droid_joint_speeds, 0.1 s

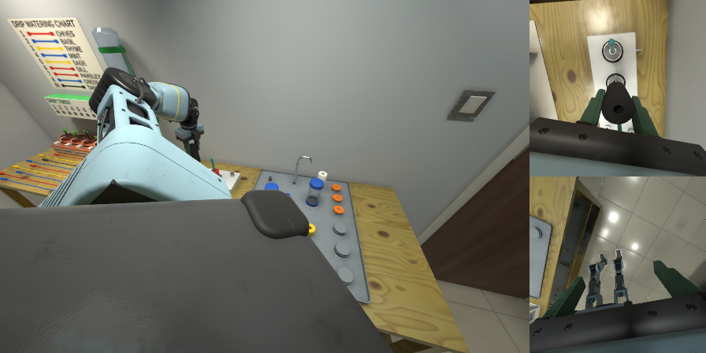R joints 106 39 -56 131 -71 115 -85, 325 -168 348, 0 0 -100, 0 -100 0, 110. L joints 55 110 -80 56 -60 63 -112, 101 868 182, -10 14 -98, 83 56 0, 40. Torso joints 459. Base. Head 66 39. Camera 115 78 607, 32 71 -63, 91 -41 0

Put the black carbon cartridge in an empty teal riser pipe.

[0.00, 0.01, 0.00, 0.00, 0.00, 0.00, -0.01, 0.00, 0.04, -0.31, -0.42, -0.13, 0.19, -0.38, -0.03, 0.70, 0.000, 0.000, 0.000, 0.00, 0.00, 0.00]
